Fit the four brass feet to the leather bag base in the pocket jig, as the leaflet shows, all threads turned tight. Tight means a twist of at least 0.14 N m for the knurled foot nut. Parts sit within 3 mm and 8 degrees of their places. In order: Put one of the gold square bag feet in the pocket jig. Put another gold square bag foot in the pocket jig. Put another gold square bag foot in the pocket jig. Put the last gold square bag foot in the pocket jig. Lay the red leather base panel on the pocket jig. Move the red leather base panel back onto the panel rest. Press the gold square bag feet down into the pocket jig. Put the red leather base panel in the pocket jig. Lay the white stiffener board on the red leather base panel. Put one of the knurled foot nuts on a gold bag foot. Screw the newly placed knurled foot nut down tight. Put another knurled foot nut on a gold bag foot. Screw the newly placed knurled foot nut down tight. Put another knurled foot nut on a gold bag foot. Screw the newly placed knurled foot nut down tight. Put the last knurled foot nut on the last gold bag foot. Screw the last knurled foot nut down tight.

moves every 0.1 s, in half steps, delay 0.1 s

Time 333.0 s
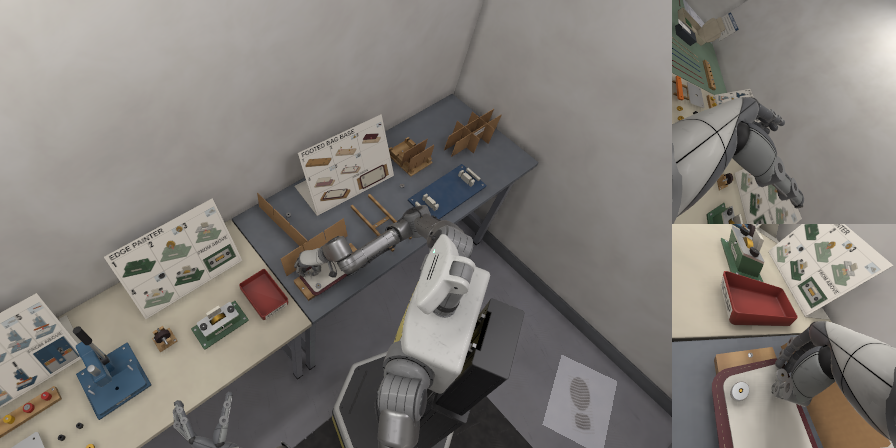C557 R492920468501600502400501503024t515530634i526569635m507571636r489546560e596872505 L433809321481482597598498519103t509510633i525388635m507387635r489387631e540856243

R502494505496390501500r500498507
R502494505496398501500r500499505
R502494507496404499500r500500503
R501494504496404499500r500500502e411440499
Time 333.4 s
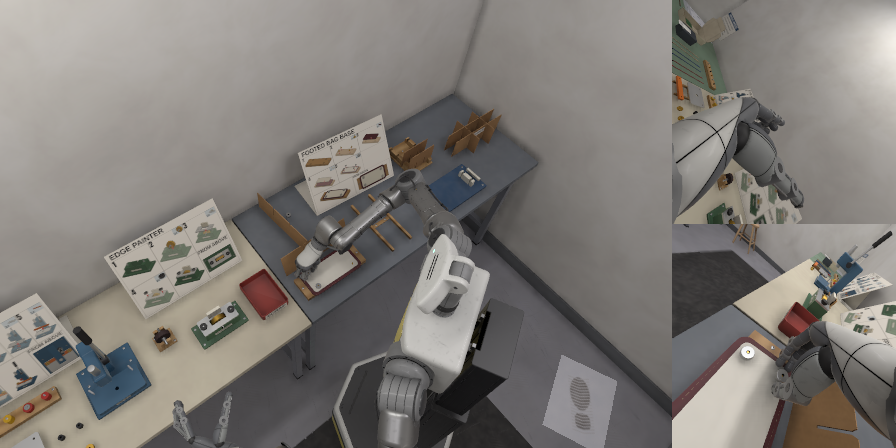C557 R492921468500600502430501429025t515530634i526571635m507571635r489543568e584844522 L433810321481483597598498519103t509510633i525388635m507387635r489387631e540856243

R500494500497402497500
R501494496497392497500r500500501
R501494498499382497500
R501496498499378497500r500500501
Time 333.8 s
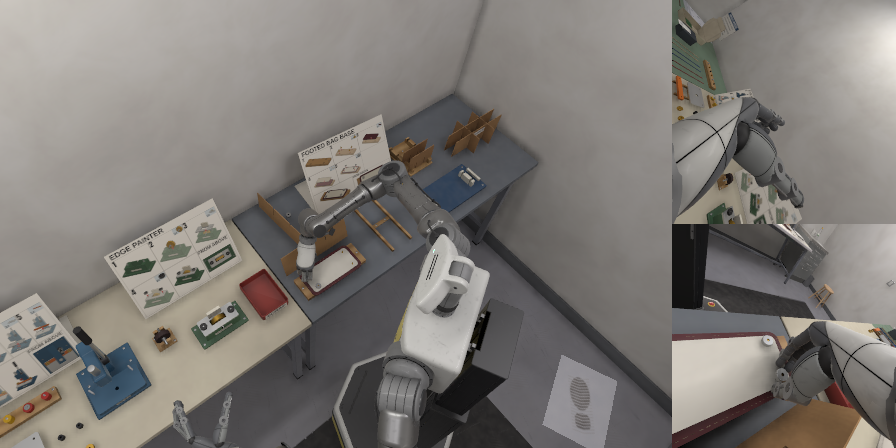C557 R492920469499600501495501400025t515530634i526571635m507571635r489543570e567836520 L433810321481482597598498519103t509510633i525388635m507387635r489387631e540855243

R501496498501378498500e395498438
R501496498503378499500
R501496498503376499500
R503498499503376497500e427490443
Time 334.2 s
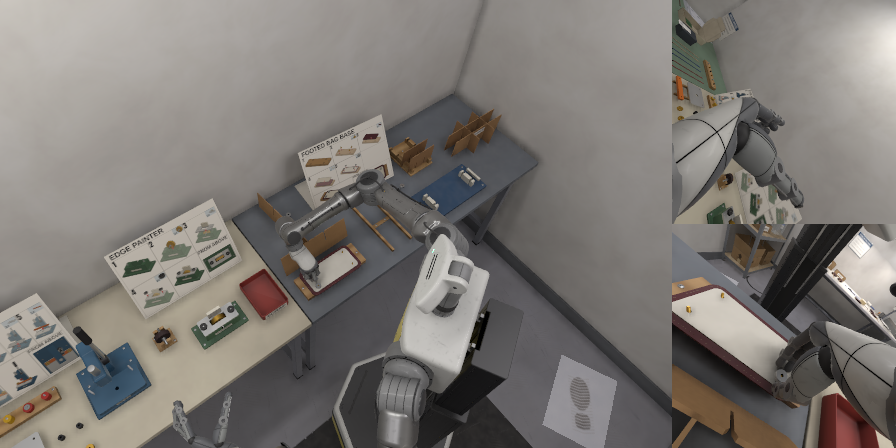C557 R492920469498600499566501425025t515530634i526571635m507571635r489543571e547837510 L432810321481483597598498519103t509510633i525388635m507387635r489387631e540855242

R502498501503386499500
R500496500503428499500
R502496501503472499500
R502498501
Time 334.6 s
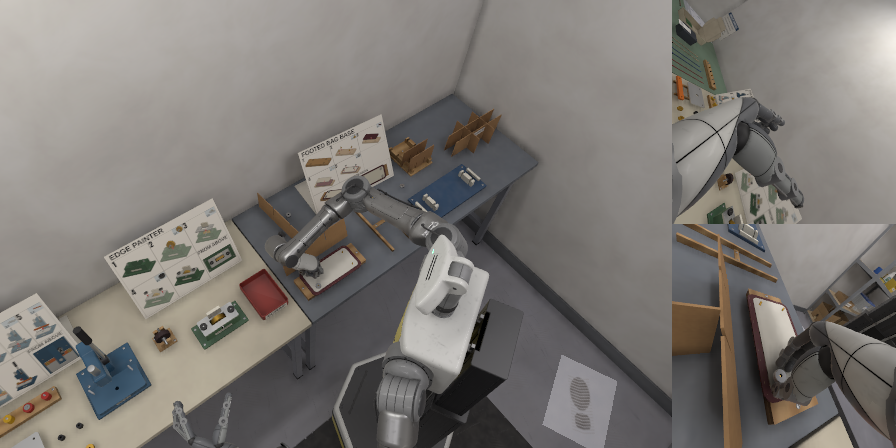C557 R492920468499600498600501499025t515530634i526571635m507571635r489543571e536835502 L432810321481482597598498519103t509510633i525388635m507387635r489387631e540856242

hold
Rt500502500i500499500m500498500
Rt501505500i500496500m500495500
Rt501505500
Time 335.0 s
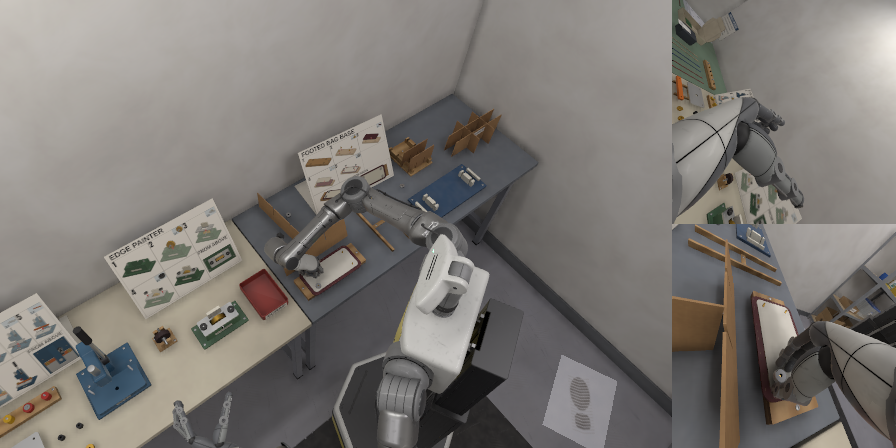C557 R492920468500600499600500504025t515530634i526571635m507571635r489543571e535835501 L433810321481482597598498519103t509510633i525388635m507387635r489387631e540856242

Rt501505500i500496500m500495500
Rt500499500i500496500m500495500
Ri500496500m500499500
Rt501506499i499499500m500498499
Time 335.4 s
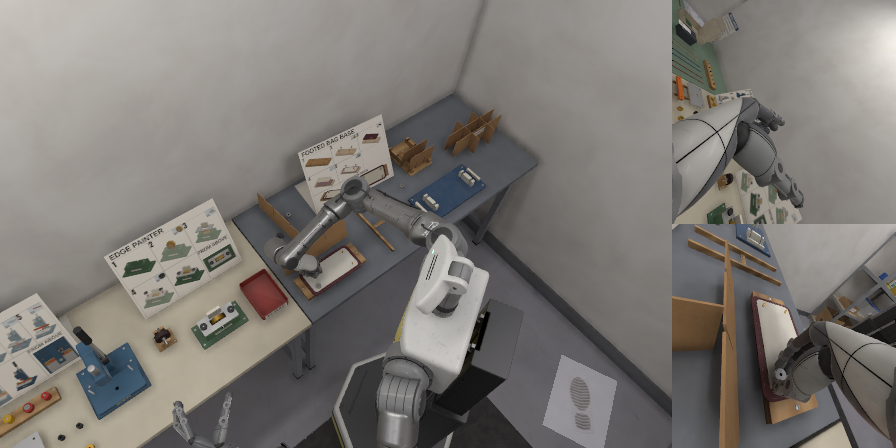C557 R492920468500600500600500504017t516533635i526566635m507566636r489543571e535835501 L433810321481482597598498519103t509510633i525388635m507387635r489387631e540856242

Rt502519495i499495498m499494497r500500498
Rt503528490i498491496m499489495r500500497
Rt502521493i499491497m499491496r500500497
R504498501500508500500t502521493i498489497m500490496r500500497
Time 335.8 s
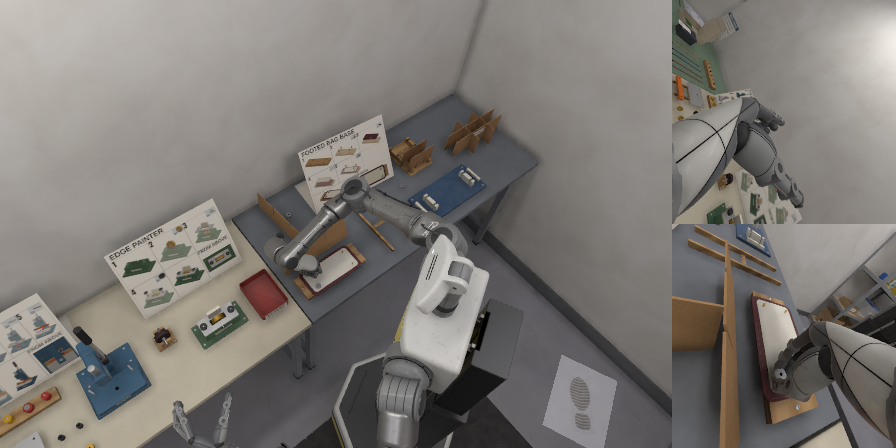C557 R492920468500600500600500504013t516536634i526565635m506564635r489543569e535835501 L432810321481482597598498519103t509510633i525388635m507387635r489387631e540856242

R504498501500548500500t502523491i498488496m500489495r500500497
R504500501500594500500t502521493i498489496m500491496r500500497e533508526
R504500501499616502500t502521492r500500497
R506500502497620501500t502523491i497489496m500490496r500501497
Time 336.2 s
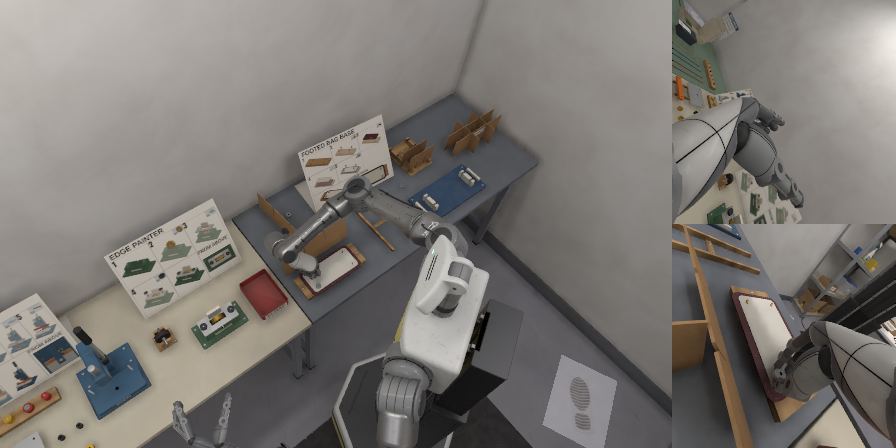C557 R492920468500600500595500470011t516537634i527565635m506563635r489543566e539836504 L432810321481482597598498519103t509510633i525388635m507387635r489387631e540855242

R506500502497622501500t502526489i497488495m500489495r500501497e580510556
R504500501497622501500t502527489i497487495
R504500499497620501500t502527489r500501498e595498555
R504500499497620501500t502527489
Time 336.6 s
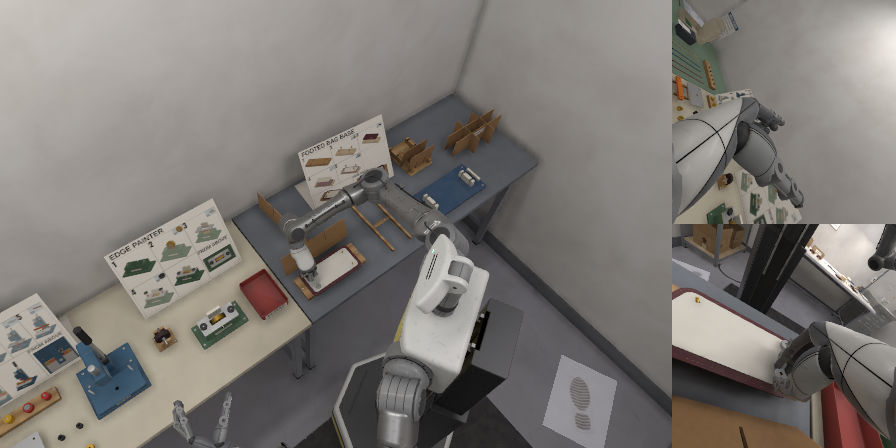C557 R492920469500600501548501412011t516537634i526565635m507563635r489544562e555837515 L433810321481482597598498519103t509510633i525388635m507387635r489387631e540855242

R504500501497614501500t502527489r500501499
R504500501497606503500t502527489r500502499
R506500496497602503500t502527489e601558508
R506498496497602503500t502527489i497486495e612610482
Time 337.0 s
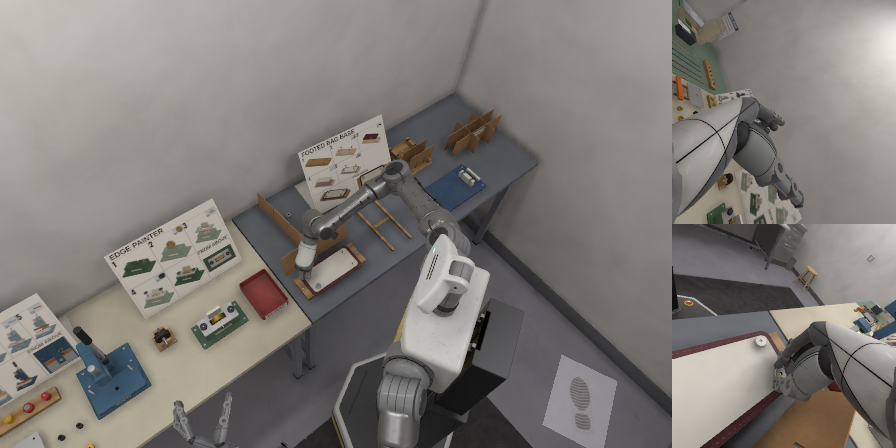C557 R492920469501600501457502410011t516537634i527565635m507563635r489546560e574836523 L433810321481482597598498519103t509510633i525388635m507387635r489387631e540855242

R503500497499606504500t502527489
R503500497501614504500t502527489
R501500496501620504500t502527489e563650399
R501500496503622503500t502527489
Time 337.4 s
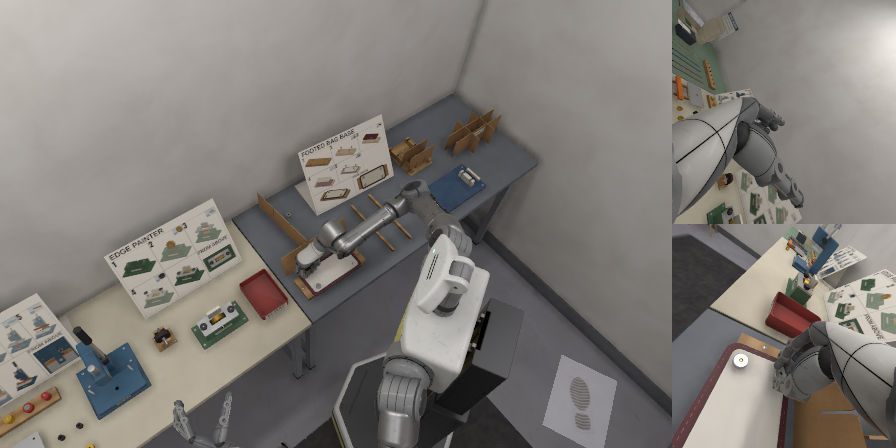C557 R492920469502600499406501466011t516537634i527564635m507563635r489547560e594860515 L433809321481483597598498519103t509510633i525388635m507387635r489387631e540855242

R501500498503622503500t502527489
R501500498504622501500t502527489
R501498498502622501500t502527489e442582363
R499498497503622499500t502527489
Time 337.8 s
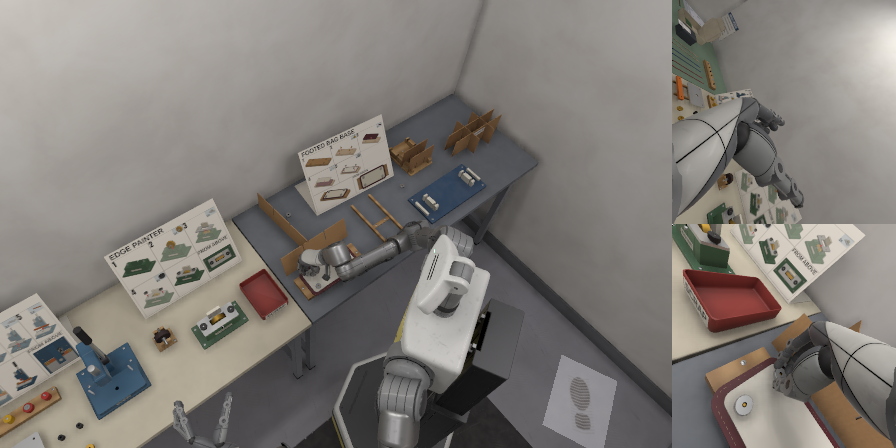C557 R492920469500600499414501551011t516537634i527564635m507563635r489547560e595887488 L433810321481482597598498519103t509510633i525388635m507387635r489387631e540855242

R499498497503604499500t502527489
R501498498504558499500t502527489
Rt502527489
Rt502527489
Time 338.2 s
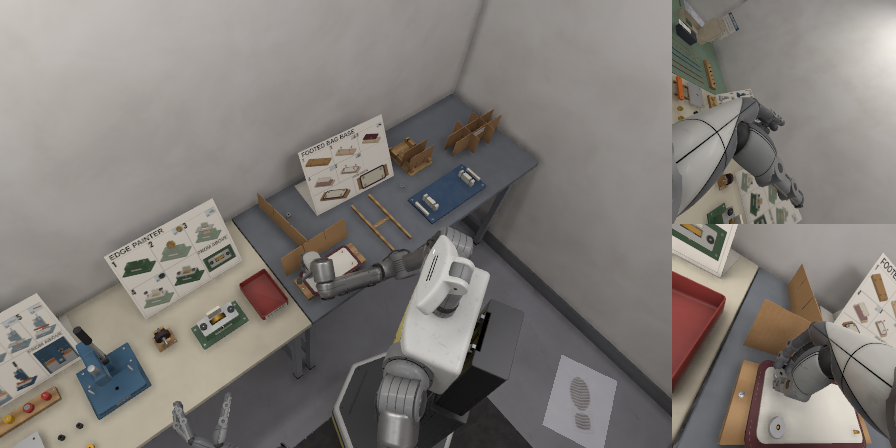C557 R492920468499600499467501594011t516537634i527564635m507563635r489547560e583896466 L432810321481482597598498519103t509510633i525388635m507387635r489387631e540856243

R502498501500500500500t502527489
Rt502527489
R500498500500502500500t501515495i498492497m500494497
R500498500500504500500t500501500i500499500m500499500
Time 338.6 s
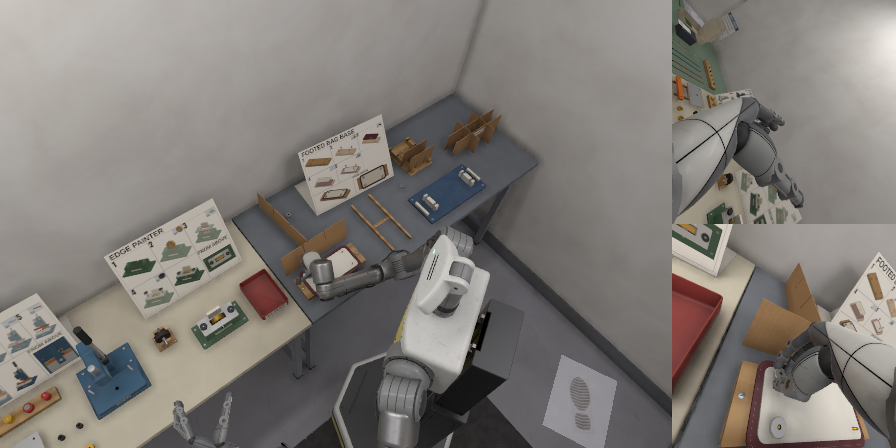C557 R492920468500600500468500595011t516537634i527564635m507563635r489547560e582896466 L433809321481482597598498519103t509510633i525388635m507387635r489387631e540856243

R500498500500484500500t500499500i500501500m500501500e507494524
R499498502500436500500
R501498503500396500500t500500499i500501500m500501500e567458617
R506498502499380502500i500502500m500501500
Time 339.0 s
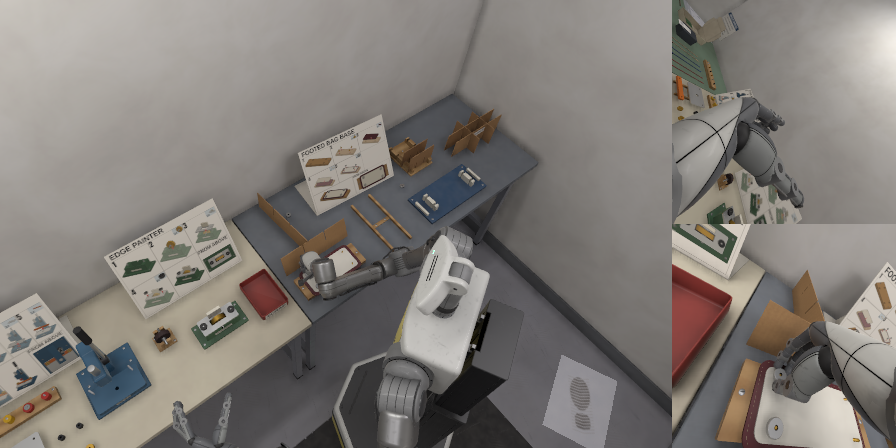C557 R491920468500600500451500587015t516534635i527565635m507564635r489547560e585894472 L432810321481482597598498519103t509510633i525388635m507387635r489387631e540856243

R506498502497378501500t500498499i500505500m500505500
R504498501497378501500t499497500i499505500m500506500r500498505e535398635
R503496499496380501500t499496500r500497507
R504496501496380501500t500498500m500502500r500497507
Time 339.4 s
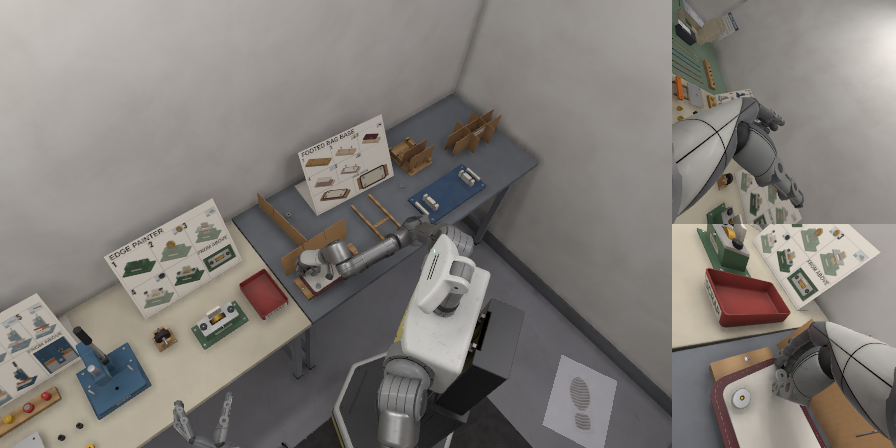C557 R492920468501600502401500517022t515532634i527570635m507569635r489546561e597878499 L433809321481482597598498519103t509510633i525388635m507387635r489387631e540855243

R503496503496382501500r500499506
R502494505496392501500
R502494507496398501500r500500503e413382544
R502496505496400499500
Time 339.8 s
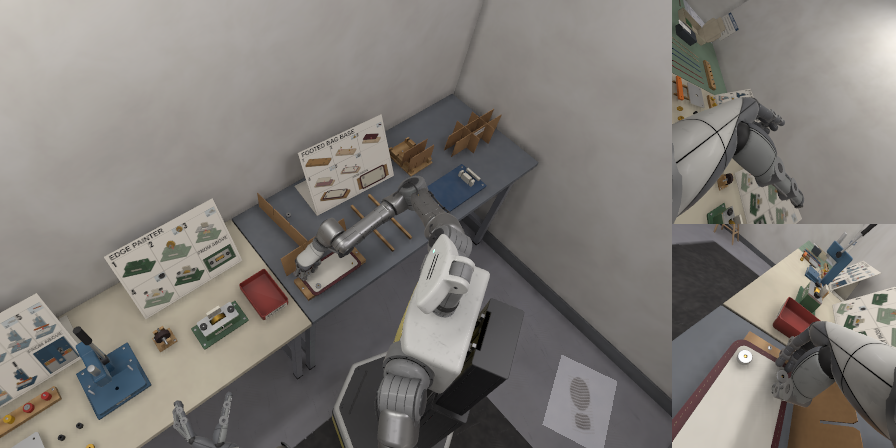C557 R492920468500600502417501444025t515530634i526571635m507571635r489544569e588850520 L433810321481482597598498519103t509510633i525388635m507387635r489387631e540856243

R501494503496400499500
R501494498497394497500
R501494498499386497500
R501496498499380497500
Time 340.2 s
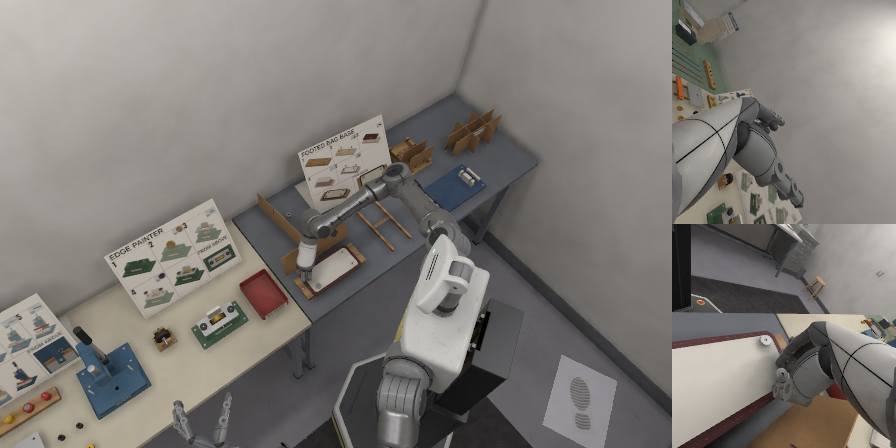C557 R492920469499600501476501403025t515530634i526571635m507571635r489544571e570838521 L432810321481482597598498519103t509510633i525388635m507387635r489387631e540856243

R501496498499378497500
R499496496501378496500
R501498498503378497500e405490437
R501498498503378499500
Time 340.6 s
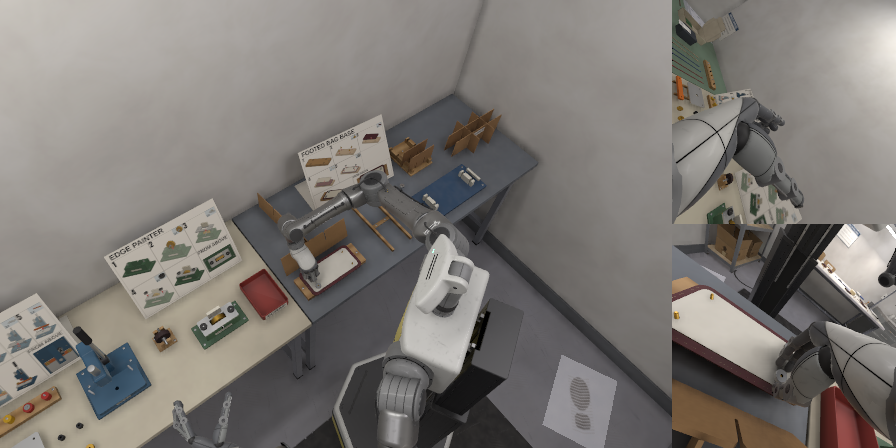C557 R492920469498600499567500426025t515530634i526571635m507571635r489544571e550839511 L432810321481483597598498519103t509510633i525388635m507387635r489387631e540855243

R502498501503380499500
R502496501503410499500
R502496501504456499500
hold
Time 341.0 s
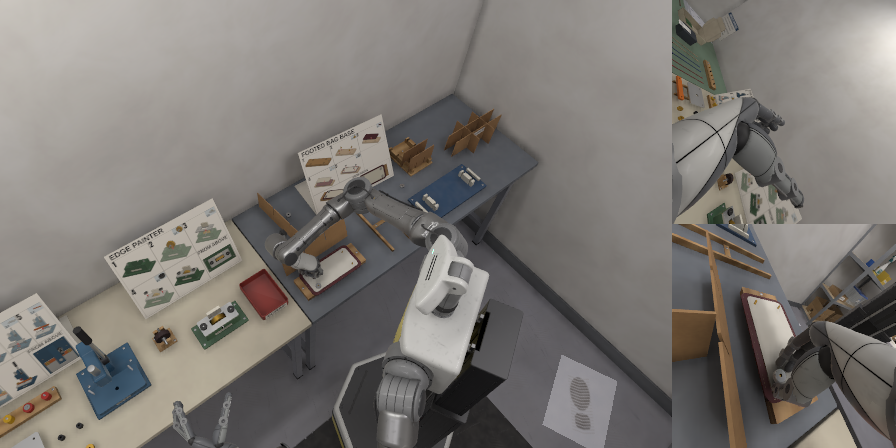C557 R492920469499600499600501497025t515530634i526571635m507571635r489544571e538837502 L432810321481482597598498519103t509510633i525388635m507387635r489387631e540856242

hold
R502500501t500499500
Rt500502500i500497500m500497500
Rt500503500i500495500m500496500
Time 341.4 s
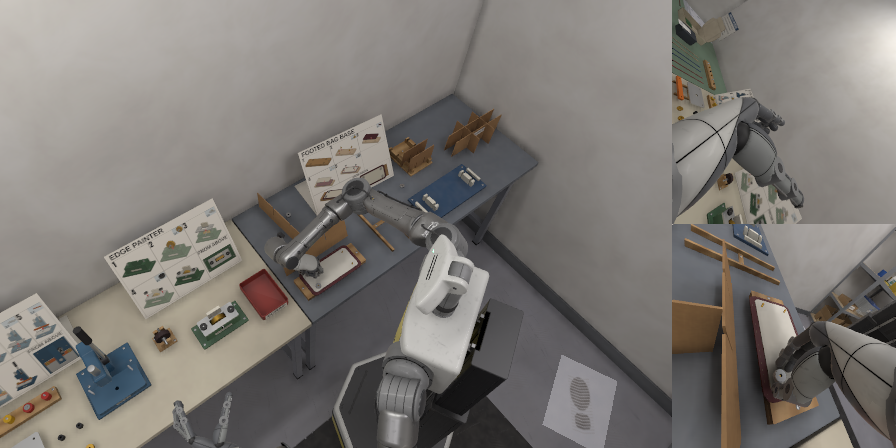C557 R492920469499600500600501502025t515530634i526571635m507571635r489544571e537837502 L433810321481482597598498519103t509510633i525388635m507387635r489387631e540856243

Rm500496500
Rt500503501i499495500m500496500
Ri500495500m500496500
Rt501504500i500495500m500496500
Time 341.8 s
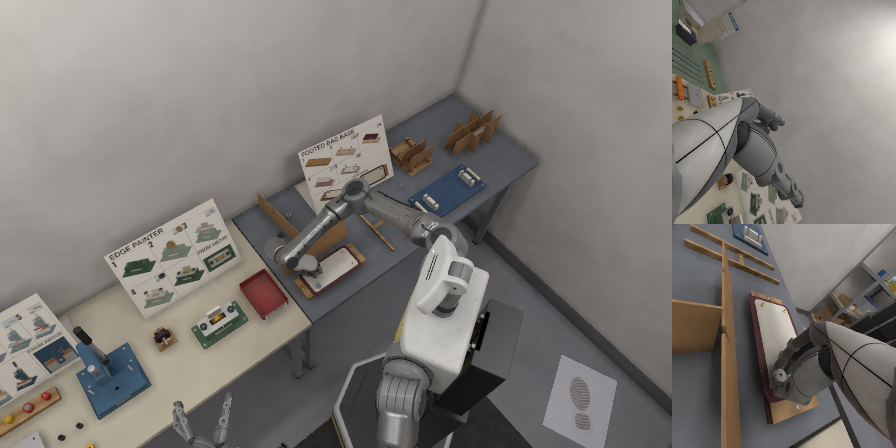C557 R492920468499600500600501502018t516532634i526566635m507567635r489544571e537837502 L433810321481482597598498519103t509510633i525388635m507387635r489387631e540856242

Rt500502500i500499500m500499500
Rt501507498i499498499m500498499r500500499
Rt501511497i498496498m500497498r500500497
Rt501513496i499494497m500495497
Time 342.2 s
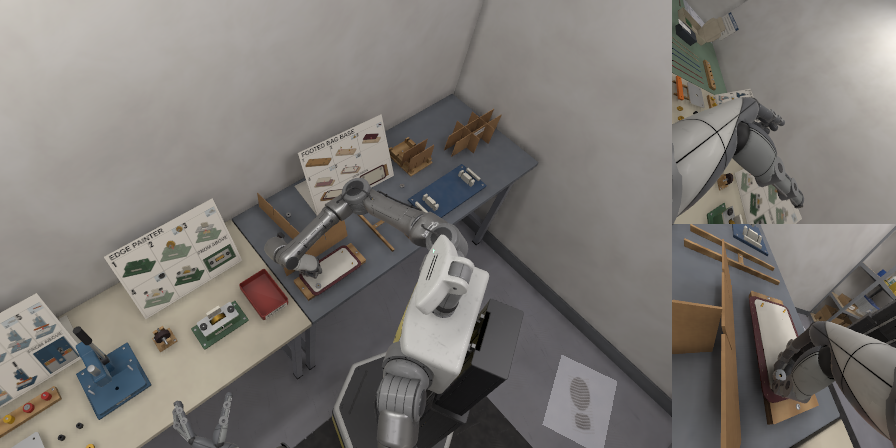C557 R492920468499600500600501502015t516534634i526564636m507565635r489544571e537837502 L433810321481482597598498519103t509510633i525388635m507387635r489387631e540856242

R504498501500530500500t501511497i499494498m500495498r500500497
R504498501498578499500t501511497i499493498m500494498r500500497e523504519
R504500501497610501500t501511497r500500497
R504500501497620501500t501511497r500500497
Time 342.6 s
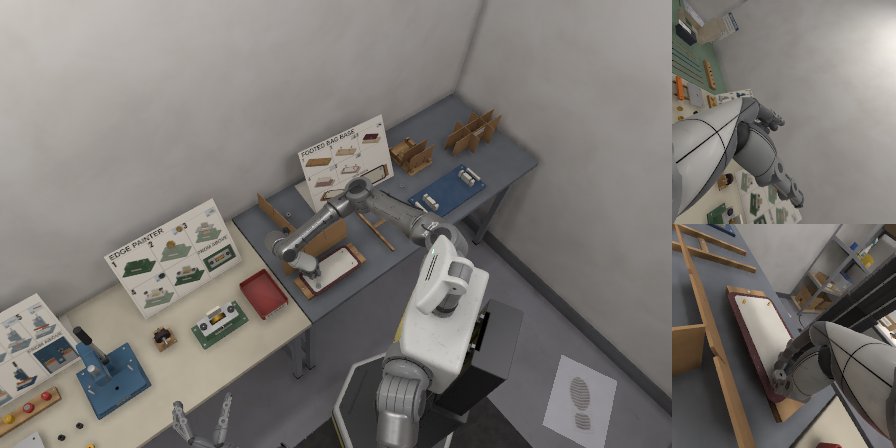C557 R492920468500600500594500466013t516535634i526564635m507564635r489544566e539838503 L432810321481482597598498519103t509510633i525388635m507387635r489387631e540856242

R504498501498620499500t501512497r500501497e573506553
R504498501498622499500t501512496r500501497
R504498501497620501500t501512496r500501497
R504498501499620502500t501512496m500496498r500501498
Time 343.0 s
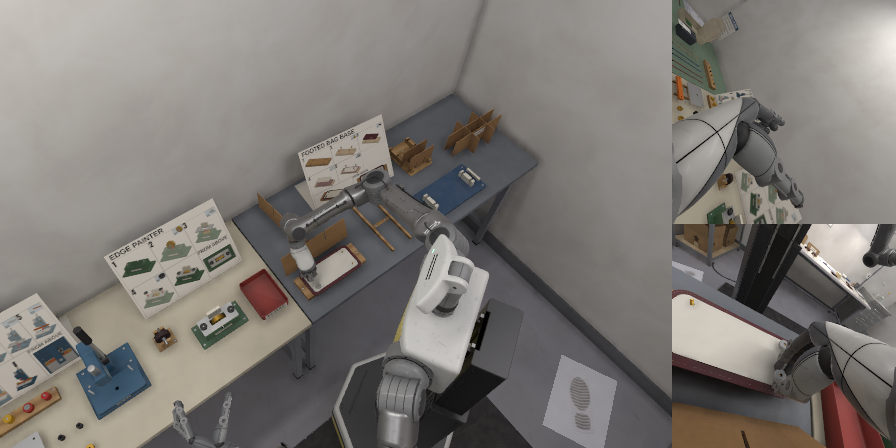C557 R492920468500600501544501410013t516534634i526563635m507564635r489545563e554839514 L433810321481482597598498519103t509510633i525388635m507387635r489387631e540855242

R504500501499616502500t501512497
R504500501499612504500t501512497r500501499
R504500499497606503500t501511497e601540514
R505498498496606505500t501511497e612598482
